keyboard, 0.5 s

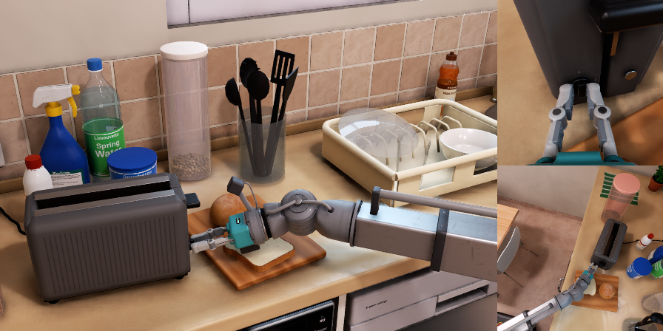R -95 609 865, -96 27 -10, -10 1 100, 13. Camera 667, 0 46 89, 100 0 0

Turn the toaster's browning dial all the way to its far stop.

> w1 k16 e5 l2 x5
